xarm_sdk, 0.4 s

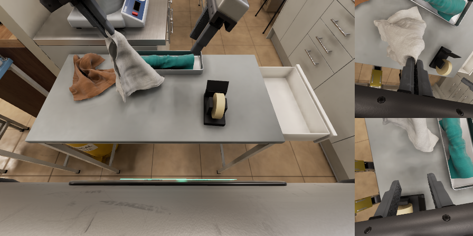R 433 -44 1027, 0 45 -89, 100 0 0, 45. L 435 159 1054, 4 -34 -94, 18 -92 34, 3. Base. Head 0 62. Camera 104 0 1253, 47 0 -88, 0 -100 0
right.set_servo_cartesian([433.4, -44.0, 1027.4, 179.7, -26.8, 90.1])
right.set_gripper_position(351)
left.set_servo_cartesian([435.4, 159.2, 1054.2, 159.8, 1.5, 10.8])
left.set_gripper_position(22)
base.move(0.0, 0.0, 0.0)
head.move(0.1, 62.0)

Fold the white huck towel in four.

right.set_servo_cartesian([423.2, -44.7, 1029.1, 179.7, -32.4, 90.1])
left.set_servo_cartesian([429.6, 176.4, 1097.1, 158.8, 4.3, 23.1])
left.set_gripper_position(32)
head.move(0.3, 61.9)
